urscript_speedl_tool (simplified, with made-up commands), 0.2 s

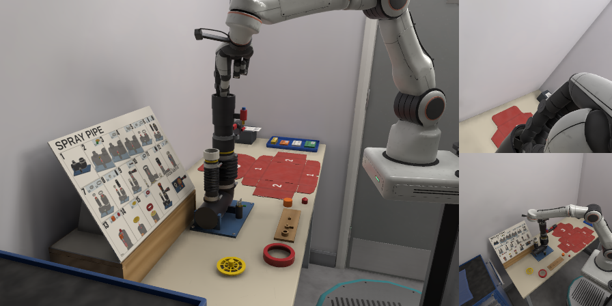R -18 176 1128, -7 97 24, -12 -25 96, 0, tips 22 57 175, 33 73 177, 9 81 179, -15 61 80, -31 59 72. Base. Camera 586, 0 32 95, 100 -1 0

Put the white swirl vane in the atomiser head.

speedl(in_tool([0.001, -0.002, 0.007, 0.00, 0.00, 0.00]), a=5)
rq_move(255)
set_thumb([0.000, 0.000, 0.000])
set_index([0.000, 0.000, 0.000])
set_middle([0.000, 0.000, 0.000])
set_ring([0.000, 0.000, 0.000])
set_little([0.000, 0.000, 0.000])
set_base([0.000, 0.000, 0.00])
